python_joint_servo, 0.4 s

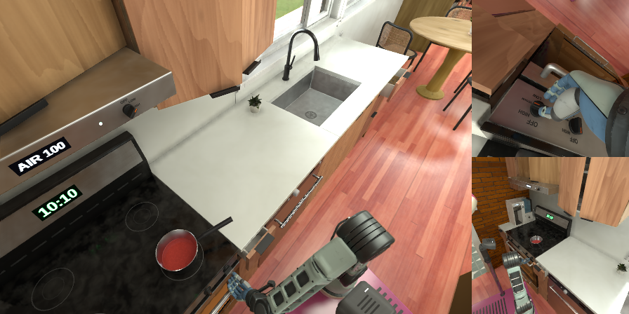R joints -89 10 -4 133 103 -49 142, 477 362 854, 99 14 -2, -4 13 -99, 18, tips 13 23 105, 18 53 106, 4 54 106, -11 47 102, -24 49 92. Camera 215 501 1946, 56 -35 -76, -55 -84 -2
arm.servo_j([-1.561, 0.180, -0.078, 2.320, 1.801, -0.862, 2.471])
arm.gripper.move(0.018)
arm.move_thumb(0.013, 0.023, 0.105)
arm.move_index(0.018, 0.053, 0.106)
arm.move_middle(0.004, 0.054, 0.106)
arm.move_ring(-0.011, 0.047, 0.102)
arm.move_little(-0.024, 0.049, 0.092)

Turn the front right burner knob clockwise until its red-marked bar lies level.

arm.servo_j([-1.616, 0.142, -0.017, 2.347, 1.878, -0.940, 2.485])
arm.gripper.move(0.045)
arm.move_thumb(0.013, 0.011, 0.105)
arm.move_index(0.018, 0.068, 0.105)
arm.move_middle(0.004, 0.068, 0.105)
arm.move_ring(-0.011, 0.068, 0.103)
arm.move_little(-0.023, 0.070, 0.092)
